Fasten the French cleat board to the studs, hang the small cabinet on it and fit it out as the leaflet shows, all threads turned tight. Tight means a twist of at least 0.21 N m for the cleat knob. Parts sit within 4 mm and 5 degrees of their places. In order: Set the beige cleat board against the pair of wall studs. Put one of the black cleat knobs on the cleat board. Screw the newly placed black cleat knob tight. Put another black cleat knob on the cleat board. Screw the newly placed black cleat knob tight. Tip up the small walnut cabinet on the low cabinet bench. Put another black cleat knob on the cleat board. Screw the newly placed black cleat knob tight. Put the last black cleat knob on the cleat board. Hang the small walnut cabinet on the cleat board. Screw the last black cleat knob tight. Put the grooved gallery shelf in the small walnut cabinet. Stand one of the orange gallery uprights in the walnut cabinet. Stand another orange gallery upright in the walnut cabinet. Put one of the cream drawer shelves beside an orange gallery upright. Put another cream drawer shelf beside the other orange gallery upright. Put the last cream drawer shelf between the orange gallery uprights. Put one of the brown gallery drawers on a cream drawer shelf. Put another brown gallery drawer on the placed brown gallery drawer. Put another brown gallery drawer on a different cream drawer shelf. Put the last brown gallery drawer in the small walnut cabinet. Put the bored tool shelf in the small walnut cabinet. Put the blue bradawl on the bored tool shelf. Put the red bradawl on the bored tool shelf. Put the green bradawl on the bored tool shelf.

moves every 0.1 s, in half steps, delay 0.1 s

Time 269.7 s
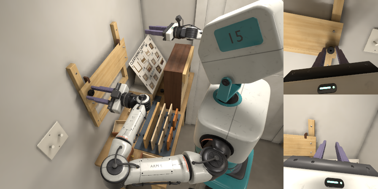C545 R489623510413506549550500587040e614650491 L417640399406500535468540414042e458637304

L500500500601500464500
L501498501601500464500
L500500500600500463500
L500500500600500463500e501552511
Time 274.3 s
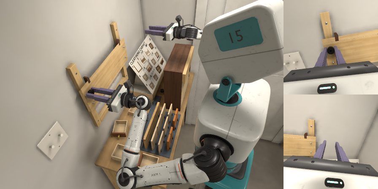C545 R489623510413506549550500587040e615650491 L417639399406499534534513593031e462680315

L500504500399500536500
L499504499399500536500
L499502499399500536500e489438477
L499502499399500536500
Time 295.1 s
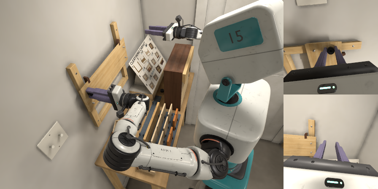C545 R489623510413506549550500587040e614650491 L415639399406499534499400493032e468611308

hold
L501502501499500499492
hold
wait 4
L501502501481502507500
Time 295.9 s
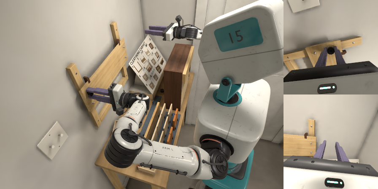C545 R489623510413506549550500587040e615650491 L415639399406500534503400508030e469608308

L501502501464502514500
L501502501472500510500
hold
hold
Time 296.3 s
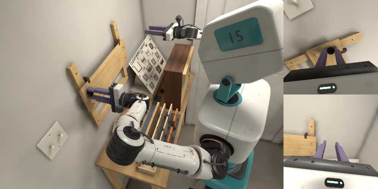C545 R489623510413506549550500587040e615650491 L415639399406499535509403522030e471606309

hold
hold
R509498508498500496510 L501502501494500500515
R522494517497500492500
R542490531493500486500
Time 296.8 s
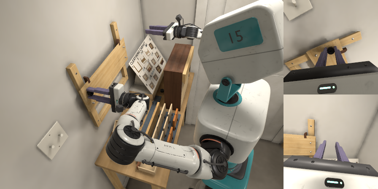C545 R490623511413508549550500587040e615650491 L415639399406499534509403524029e471605309

R558490543490500481500
R574488552487500475500 L500498500499500501500
R584488556485498471500
R590494558482498468500 L503500497
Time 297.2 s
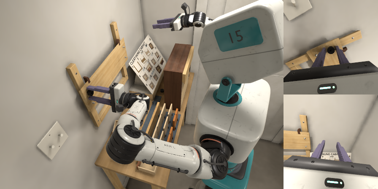C545 R502621519415522549550499587050e621648489 L416639399406500535510404526044e471605310

R593500555484498467500 L508500497
R594508551482498466500 L515500495
R597516551482498463500 L521500492
R596530548482498463500 L524500491
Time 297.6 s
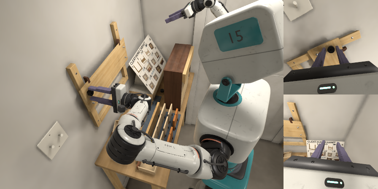C545 R525621532424550541547499588050e622645489 L418640398406499535510404526044e471605309

R595540544482498463500 L522500493
R594554538482500463500 L515498495
R588566533484500464500 L511500496
R581578529485500465500
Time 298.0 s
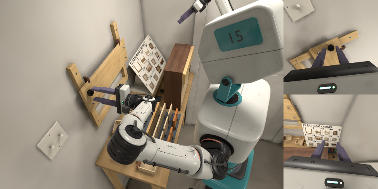C545 R543628540437571532545499590050e618642490 L422639397406500535510404526044e472604309

R574588525485500468500
R564596519485500471500
R555600514488498474500 L500500500
R543604511490498478500
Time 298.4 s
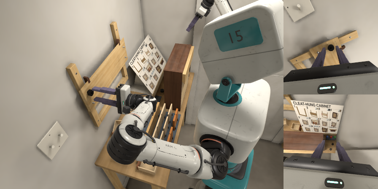C545 R560649546457588521543499590050e620643489 L422639396406499535510404526044e472604309

R535606509490498481500
R529608507490498484500
R524608506493500486500
R517608505495500488500
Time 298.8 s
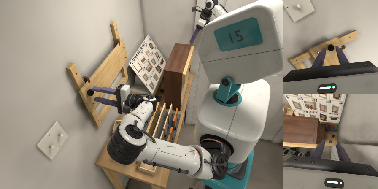C545 R568673548469594514541500591050e626648487 L422639396406500535510404526044e472604309

R512608505495498490500
R506608505495498493500
R505608507495498493500
R502608507497498495500
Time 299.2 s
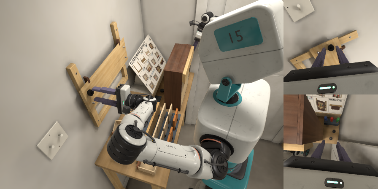C545 R570697549476596511540500592050e632650485 L422639396406500535510404526044e472604309

R498608506498500496500
R496608507498500496500
R493606507498498496500
R491606508
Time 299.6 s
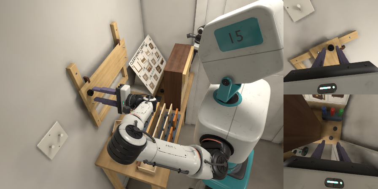C545 R569720550479598508539501592050e630652485 L423639396406499535510404526044e472604309

R491604508501500499500e474514512 Le500500500
R491594508501500499500
R489578509
R495560503
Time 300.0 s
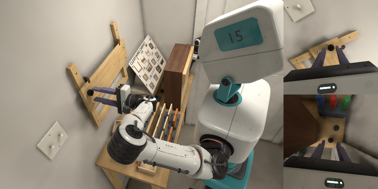C545 R567742552481598508539500592050e624656488 L422639396406500535510404526044e472604309

R496536504
R499516501
hold
hold
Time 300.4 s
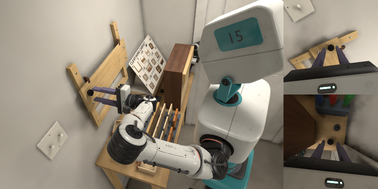C545 R566749553481598508539500592050e620659489 L422639396406499535510404526044e472604309

hold
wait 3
Re501512499
hold
Re501516499
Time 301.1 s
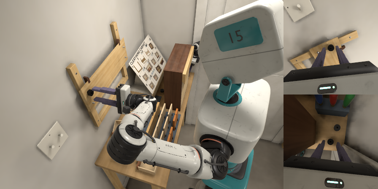C545 R566749552481598508539500592050e621660489 L422639396406499534510404526044e472604309

hold
Re501516499
hold
Re501516499
